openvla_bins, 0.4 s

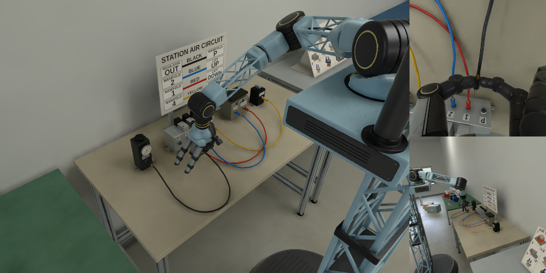R -5 70 1407, 2 67 74, -72 53 -45, 5, tips 0 -16 157, 30 123 159, 0 12 159, -30 126 155. Base. Camera 1008, 0 -78 -63

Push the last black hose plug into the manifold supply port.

88 126 152 130 123 122 0 128 128 128 128 128 128 128 128 128 128 128 128 128 128 128
